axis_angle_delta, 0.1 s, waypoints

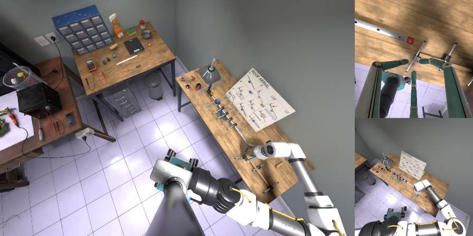R 328 -427 84, 0 0 -100, -79 -62 0, 35, tips 0 -24 200, 21 12 200, -21 12 199. Base. Camera 68 9 1035, 34 14 -93, 36 -93 -1

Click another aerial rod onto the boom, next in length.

position: -0.3 -0.2 -0.2; rotation: 0.11 0.15 -0.98 0.5; gripper: 3.6; thumb: 0.0 0.0 0.0; index: 0.0 0.0 0.0; middle: 0.0 0.1 0.1
base: 0.0 0.0 0.0
